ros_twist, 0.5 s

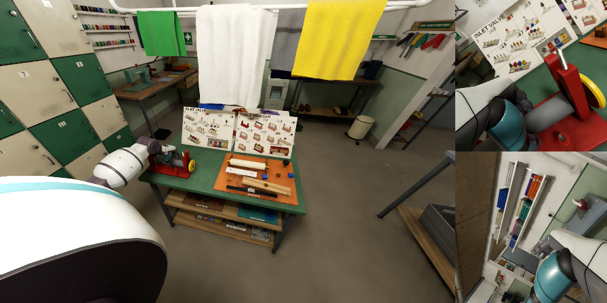R 397 -561 411, 91 39 15, 39 -92 3, 119, tips 21 -14 152, 30 130 154, 6 130 155. L 501 790 59, 0 0 -100, -92 -40 0, 36, tips 21 -30 153, 30 -86 154, 6 -87 154. Base. Head 37 39. Camera 135 53 748, 62 47 -63, 61 -79 0

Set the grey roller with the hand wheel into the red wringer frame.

right_twist: {linear: {x: 0.000, y: 0.000, z: 0.000}, angular: {x: 0.00, y: 0.00, z: 0.00}}
right_gripper: {position: 0.119}
right_thumb: {thumb_x: 0.000, thumb_y: 0.000, thumb_z: 0.000}
right_index: {index_x: 0.000, index_y: 0.000, index_z: 0.000}
right_middle: {middle_x: 0.000, middle_y: 0.000, middle_z: 0.000}
left_twist: {linear: {x: 0.000, y: 0.000, z: 0.000}, angular: {x: 0.00, y: 0.00, z: 0.00}}
left_gripper: {position: 0.041}
left_thumb: {thumb_x: -0.003, thumb_y: 0.034, thumb_z: 0.007}
left_index: {index_x: 0.000, index_y: -0.026, index_z: 0.006}
left_middle: {middle_x: 0.000, middle_y: -0.017, middle_z: 0.004}
cmd_vel: {linear: {x: 0.000, y: 0.000}, angular: {z: 0.000}}
head: {pan: 0.00, tilt: 0.00}
